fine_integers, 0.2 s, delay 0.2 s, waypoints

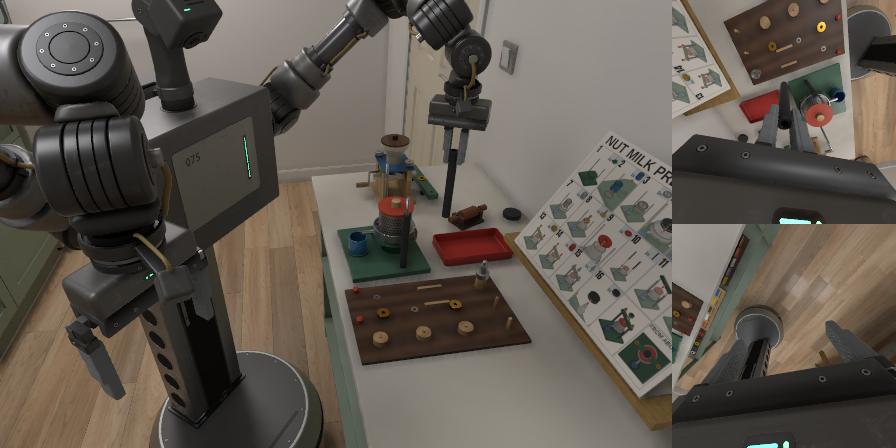R 422 -387 398, 0 0 -100, 0 -100 0, 110. L 513 284 349, 1 0 -100, -99 -13 -1, 16. Base. Camera 752 -565 768, -44 70 -56, 86 52 -2
42243,-38736,39839,31414,-14,-12,11000,51312,28402,34934,-23573,20668,-86,1621,0,0,0

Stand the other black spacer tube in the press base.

42221,-38755,39822,31413,-12,4,11000,43598,29166,38401,-23551,20777,14,0,-2,-1,-13
